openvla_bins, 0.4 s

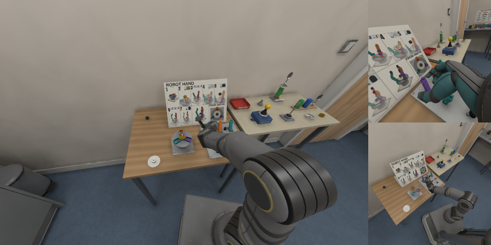R 128 12 700, -31 -6 95, 92 -27 28, 33, tips 12 13 104, 18 65 106, 4 51 87. Base. Head 9 46. Camera 636, 0 -70 -72

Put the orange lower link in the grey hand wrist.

194 124 155 125 153 151 105 128 128 128 128 128 128 128 129 131 128 128 128 128 128
